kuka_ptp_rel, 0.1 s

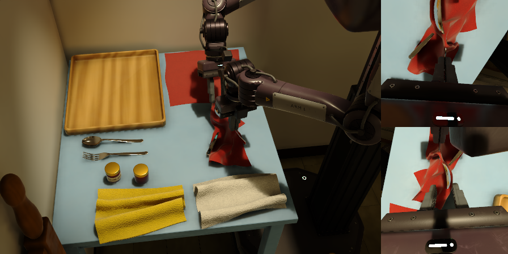R joints -4 25 -15 87 -68 -34 -25, 347 -122 92, 0 50 -87, 96 26 15, 31. L joints 1 7 -44 85 -33 -80 -1, 317 -13 79, 0 0 -100, -98 -22 0, 2. Torso joints 943. Base. Camera 548 810 1039, -8 -65 -75, -99 12 0

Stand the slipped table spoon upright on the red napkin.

R: PTP_REL {A1 0.31, A2 -0.28, A3 -0.36, A4 -0.68, A5 0.48, A6 0.03, A7 -0.66}
R: GRIP(27.7)
L: GRIP(3.7)
